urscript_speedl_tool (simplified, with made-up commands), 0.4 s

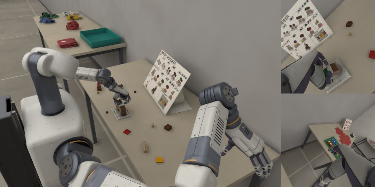R 291 524 455, 0 100 0, 80 0 -60, 96, tips 15 -12 123, 21 106 124, 4 106 125, -13 107 122, -28 104 102. L -130 776 1126, -8 100 -4, -94 -9 -34, 13, tips 17 -27 107, 17 -65 108, 6 -45 63, -10 -43 56, -22 -42 51. Base. Camera 853, -1 53 85, 100 2 0

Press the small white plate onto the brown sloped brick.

right: speedl(in_tool([0.000, 0.000, 0.000, 0.00, 0.00, 0.00]), a=5)
right: rq_move(0)
right: set_thumb([0.000, 0.000, 0.000])
right: set_index([0.000, 0.000, 0.000])
right: set_middle([0.000, 0.000, 0.000])
right: set_ring([0.000, 0.000, 0.000])
right: set_little([0.000, 0.000, 0.000])
left: speedl(in_tool([-0.001, 0.000, 0.026, 0.00, 0.00, 0.00]), a=5)
left: rq_move(255)
left: set_thumb([0.000, 0.000, 0.000])
left: set_index([0.000, 0.000, 0.000])
left: set_middle([0.000, 0.000, 0.000])
left: set_ring([0.000, 0.000, 0.000])
left: set_little([0.000, 0.000, 0.000])
set_base([0.000, 0.000, 0.000])
